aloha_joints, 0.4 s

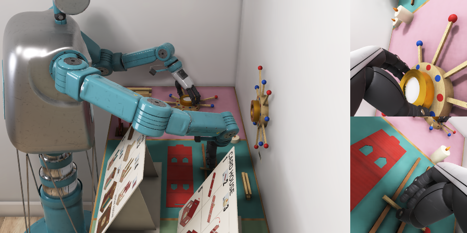R joints 89 57 -105 76 122 -56 -68, 499 -342 36, -11 -11 -99, 28 95 -14, 11, tips 15 34 124, 21 60 125, 4 60 125. L joints 42 16 -31 89 41 -72 -39, 569 100 40, 23 10 -97, -41 91 -1, 63, tips 15 -7 125, 21 -86 125, 4 -84 125. Torso joints 288. Base. Camera -50 -1600 1067, 27 81 -52, 95 -31 1
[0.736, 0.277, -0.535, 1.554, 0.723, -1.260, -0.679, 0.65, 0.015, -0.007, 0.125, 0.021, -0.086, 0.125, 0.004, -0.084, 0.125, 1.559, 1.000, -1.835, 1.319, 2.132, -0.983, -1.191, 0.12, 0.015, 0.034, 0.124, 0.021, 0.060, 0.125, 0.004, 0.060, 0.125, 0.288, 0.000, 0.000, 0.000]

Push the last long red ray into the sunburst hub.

[0.737, 0.278, -0.535, 1.555, 0.727, -1.262, -0.683, 0.71, 0.015, -0.004, 0.125, 0.021, -0.089, 0.125, 0.004, -0.088, 0.125, 1.514, 0.981, -1.825, 1.285, 2.139, -0.965, -1.230, 0.12, 0.015, 0.034, 0.124, 0.021, 0.060, 0.125, 0.004, 0.060, 0.125, 0.288, 0.000, 0.000, 0.000]
